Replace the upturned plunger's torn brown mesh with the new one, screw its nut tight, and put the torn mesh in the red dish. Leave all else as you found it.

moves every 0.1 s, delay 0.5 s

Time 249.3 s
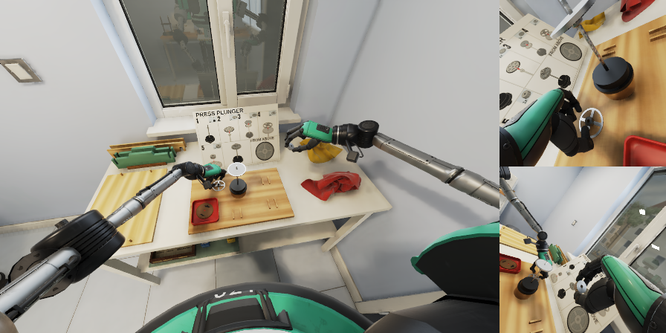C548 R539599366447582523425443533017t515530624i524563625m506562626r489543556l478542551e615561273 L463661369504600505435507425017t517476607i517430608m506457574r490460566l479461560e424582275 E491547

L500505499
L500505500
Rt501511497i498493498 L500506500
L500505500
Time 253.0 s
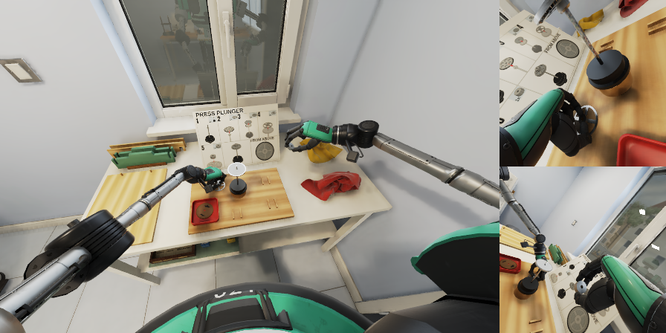C548 R539599365447582523425443533017t514530624i524562625m506562625r489543556l478542551e615561273 L464665369505600506435507425005t518468606i518439608m506456564r490458557l478459552e429583276 E491547

L504446491499499499500
L504445490
L504444490e477483498
L505444491
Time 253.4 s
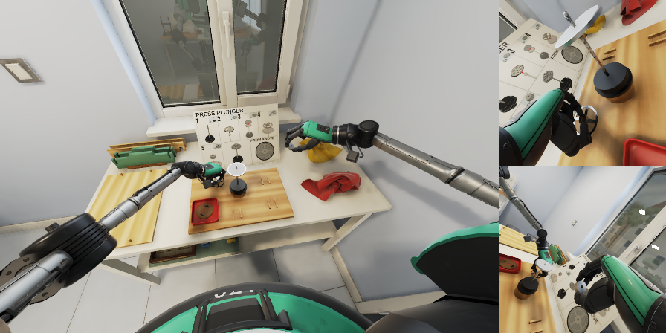C548 R539599366447582523425443533017t514530624i524562625m506562625r489543556l478542551e615561273 L464655368504600506435507425006t518468606i518439608m506456563r490458556l478458551e421582274 E491547

L506447491499499499500
L513457493
L523471495
L535490497499500500500
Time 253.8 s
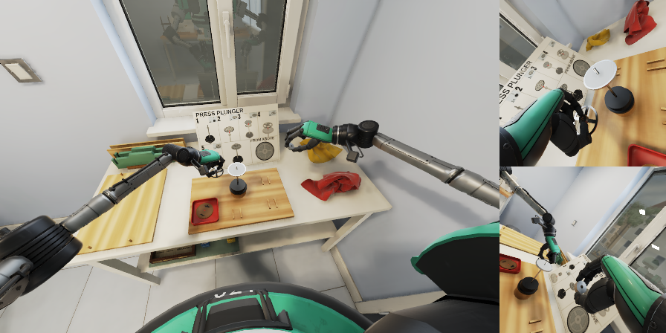C548 R539599366447582523425443533017t514530624i524562625m506562625r490543556l478542551e615561273 L466632364504600506436507424006t518468606i518439608m506456563r490458556l478458551e409577271 E491547

L543505500
L538514501
L527517500
L513514500500499500500
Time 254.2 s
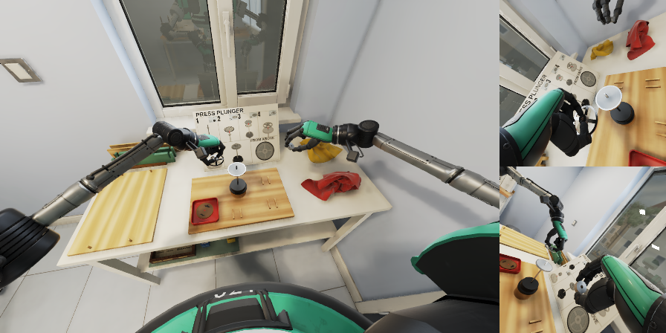C548 R539599366447582523425443533017t514530624i524562625m506562625r489543556l478542551e615561273 L470612361505600506437508423006t518468606i518439608m506456563r490458556l478458551e403571271 E491547

L504509500
L500505500
L500502499
hold
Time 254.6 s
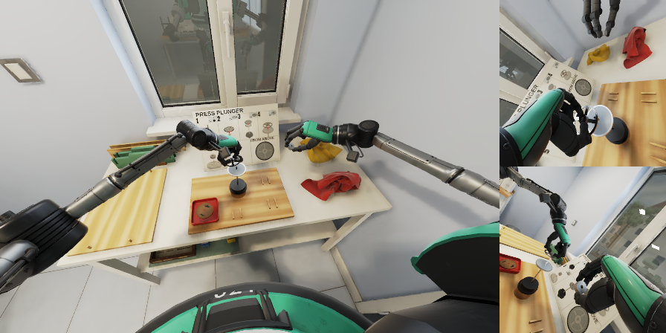C548 R539599365447582523425443533017t514530624i524562625m506562625r489543556l478542551e615561273 L485615360504600505437506423006t518468606i518439608m506456563r490458556l478458551e411573276 E491547

hold
Rt502511497m500495498
hold
hold
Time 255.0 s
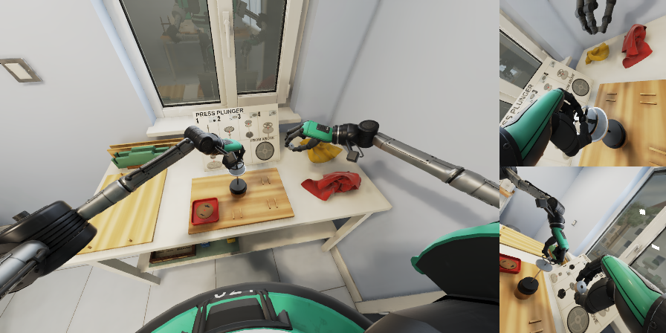C548 R539599366448582523425443533017t514530624i524562625m506562625r489543556l478542551e615561273 L487618361504600505437507422006t518468606i518439608m506456563r490458556l478458551e414575276 E491547

L500500500
L501501499
L502503499
L501504499
L500505499
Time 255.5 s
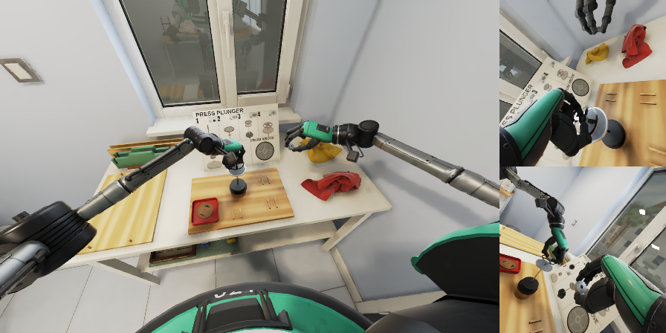C548 R539599366447582523425443533017t515530624i524562625m506562625r489543556l478542551e615561273 L487618360504600505437507422006t518468606i518439608m506456563r490458556l478458551e414575276 E491547

L500505499
L500505500
L500504500
L500505500
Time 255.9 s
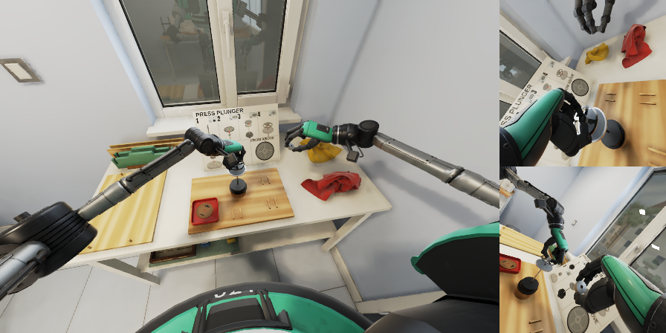C548 R539599365447582523425443533017t515530624i524562625m506562625r489543556l478542551e615561273 L488619360504600505437507422006t518468606i518439608m506456563r490458556l478458551e414575276 E491547

L500505500
L500505500
L500505500
L500505500
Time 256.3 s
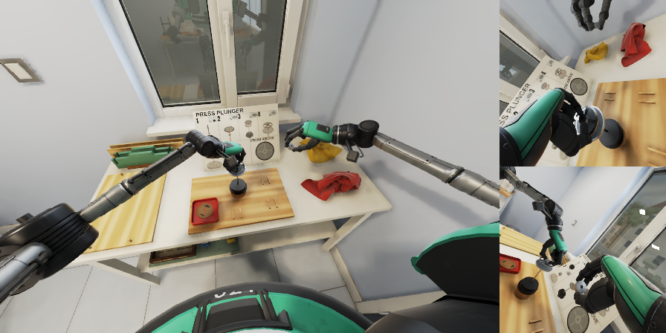C548 R539599365447582523425443533017t515530624i524562625m506562625r489543556l478542551e615561273 L488622360504600505437507422006t518468606i518439608m506456563r490458556l478458551e415576276 E491547

L500505499
L500505499
L500499500
L500499500
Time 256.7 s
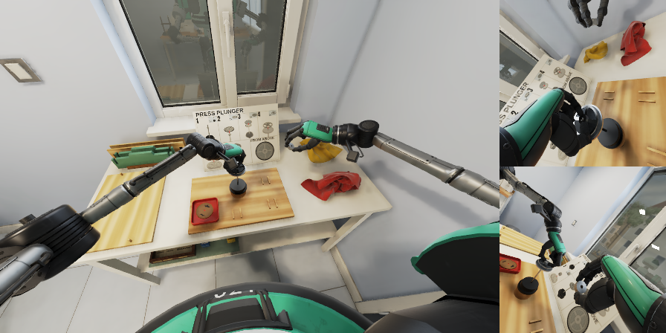C548 R539599365447582523425443533017t515530624i524562625m506562625r489543556l478542551e615561273 L488624360504600505437507422006t518468606i518439608m506456563r490458556l478458551e415577275 E491547

hold
hold
hold
hold
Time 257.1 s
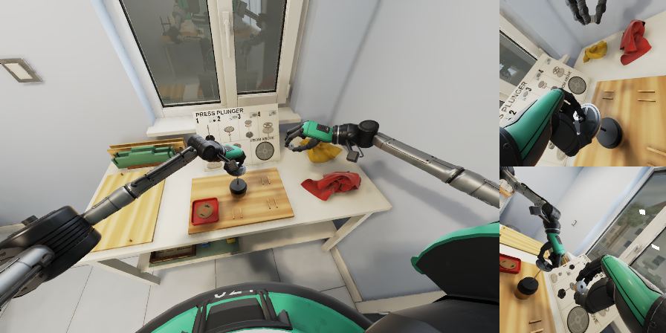C548 R539599366447582523425443533017t515530624i524562625m506562625r490543556l478542551e615561273 L488625360505600505437507422006t518468606i518439608m506456563r490458556l478458551e416577275 E491547

hold
L499499500t499496498m500499499r500499500
Lt500498499i501503499
L500498500t500501500i500499500m500501500r500501500
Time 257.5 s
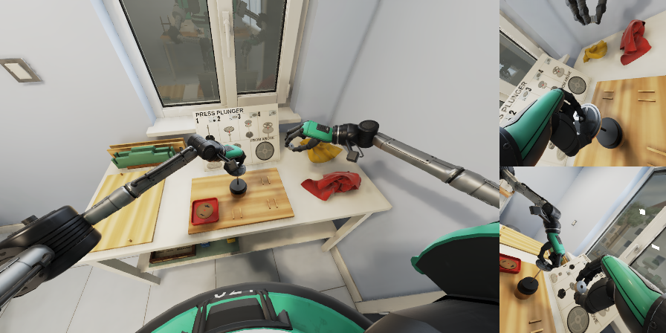C548 R539599365447582523425443533017t515530624i524562625m506562625r489543556l478542551e615561273 L488625360504600505437507422006t518468606i518439608m506456563r490458556l478458551e416577275 E491547

Lm500501501r500501500
L500498500t500502500i499498500
L500497499t500503500i500498500
L500492500t500504500i500496500
L500487500t499508501i499492500m500501505r500501504l501502502
L500480500t499506500i499493499m500500506l500501503
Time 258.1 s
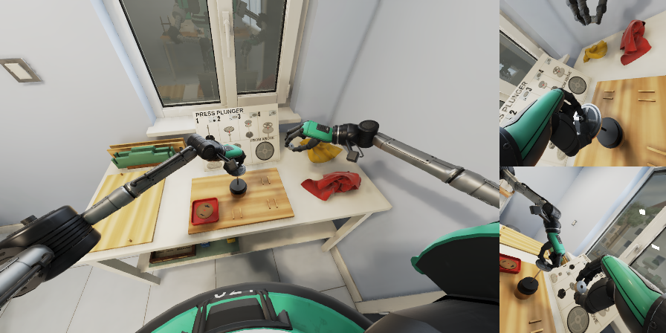C548 R539599365447582523425443533017t515530624i524562625m506562625r490543556l478542551e615561273 L488625360504600505437507422007t517469607i518438608m506456563r490458556l478458551e415577275 E491547

L500478500m500500506r500501507l500502506
L500484500m500500506
Lr500500504l500500503
Lm500500503r500500502l501500502
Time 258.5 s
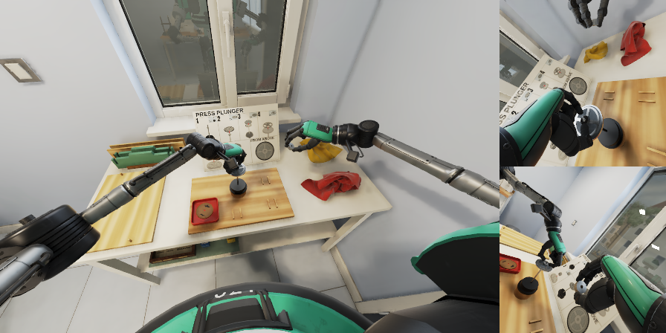C548 R539599365447582523425443533017t515530624i524562625m506562625r490543556l478542551e615561273 L488622360504600505437507422012t517473606i518435608m506456564r490459557l478458551e415577275 E491547

Lr500500502
Li500500501m500500501
Lt501502504i499496506
Lt501510513i498486515
